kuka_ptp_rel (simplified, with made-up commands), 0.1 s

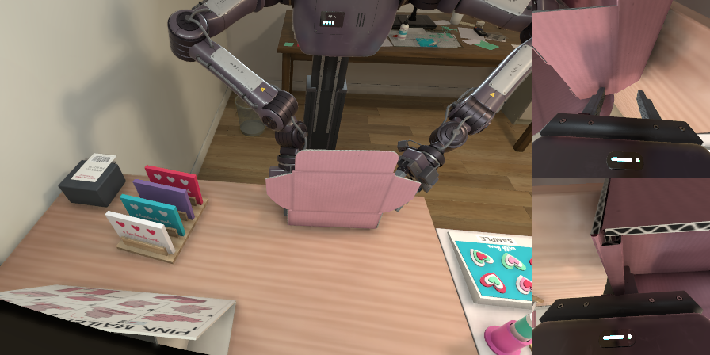R joints 77 36 -110 99 -43 -39 139, 535 -113 869, 51 4 -86, -5 100 2, 9. L joints 66 65 -106 108 2 -4 132, 527 140 937, 59 -62 -52, -1 64 -77, 57. Torso joints 805. Base. Camera 1036 -110 1498, -70 -9 -71, -11 99 -2

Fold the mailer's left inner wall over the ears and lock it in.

R: PTP_REL {A1 0.02, A2 0.05, A3 0.01, A4 0.01, A5 0.00, A6 0.05, A7 -0.03}
R: GRIP(0.0)
L: PTP_REL {A1 1.69, A2 -1.28, A3 -1.49, A4 0.17, A5 -0.38, A6 -1.49, A7 0.76}
L: GRIP(47.5)
